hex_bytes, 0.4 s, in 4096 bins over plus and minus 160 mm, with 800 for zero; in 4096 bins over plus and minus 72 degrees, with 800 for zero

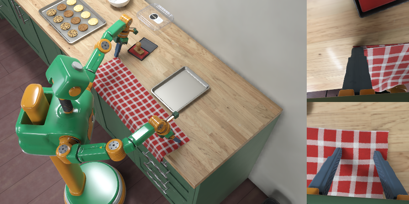R 68 1511 819, 37 90 23, 54 -1 -84, 60. L -242 1513 1341, -31 93 -22, 57 0 -82, 0. Camera 2439, -2 83 56, 100 2 0

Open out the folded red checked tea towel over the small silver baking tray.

8048338028008008003F1801802800800800800FF0
